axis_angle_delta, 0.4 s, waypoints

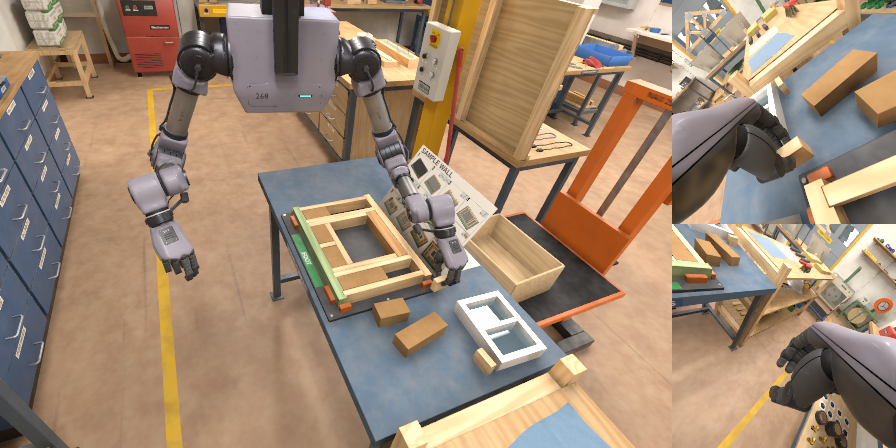R 400 -291 161, 0 0 -100, 87 50 0, 29, tips 15 25 124, 22 69 126, 5 68 125, -11 40 66, -27 38 60. L 450 438 68, 0 0 -100, -97 -26 0, 14, tips 15 -33 124, 22 -62 125, 5 -61 125, -11 -40 60, -27 -38 55. Base. Camera 1121 -102 894, -74 21 -64, 20 98 8

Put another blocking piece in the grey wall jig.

right position: 0.0 0.0 0.0; gripper: 2.9; thumb: 0.0 0.0 0.0; index: 0.0 0.1 0.0; middle: 0.0 0.0 0.0; ring: 0.0 0.0 0.0; little: 0.0 0.0 0.0
left position: -3.7 -0.9 4.6; rotation: -0.11 -0.10 0.99 9.0; gripper: 0.0; thumb: 0.3 -2.4 -0.9; index: -0.1 1.3 -0.4; middle: 0.0 1.2 -0.5; ring: 0.0 -0.1 -0.3; little: 0.0 -0.1 -0.2
base: 0.0 0.0 0.0
